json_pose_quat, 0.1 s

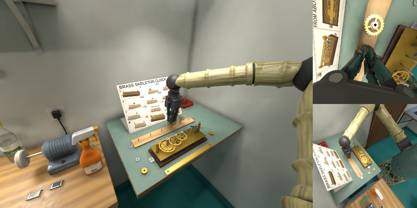R 715 -282 926, 0 0 -100, -96 -29 0, 7. Base. Camera 138 -25 1351, 86 -24 -46, -27 -96 0
{"arm": {"position": [0.715, -0.282, 0.926], "rotation": [0.001, 0.802, -0.598, 0.000], "gripper": 0.007}, "base": [0.000, 0.000, 0.000]}

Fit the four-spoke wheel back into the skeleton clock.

{"arm": {"position": [0.715, -0.283, 0.929], "gripper": 0.000}}
